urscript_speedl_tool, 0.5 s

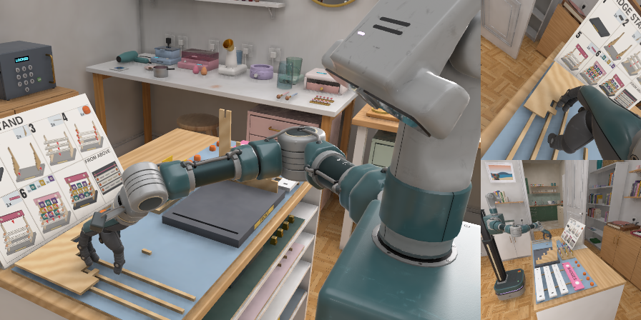R -253 579 769, 1 100 0, -88 1 47, 52, tips 15 13 124, 24 80 125, 6 80 126, -10 41 66, -22 39 59. Base. Camera 624, 2 40 92, 100 -4 0

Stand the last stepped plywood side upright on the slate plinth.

speedl(in_tool([0.000, 0.000, 0.021, 0.00, 0.00, 0.00]), a=5)
rq_move(117)
set_thumb([0.000, 0.000, 0.000])
set_index([0.000, 0.000, 0.000])
set_middle([0.000, 0.000, 0.000])
set_ring([0.000, 0.000, 0.000])
set_little([0.000, 0.000, 0.000])
set_base([0.000, 0.000, 0.000])
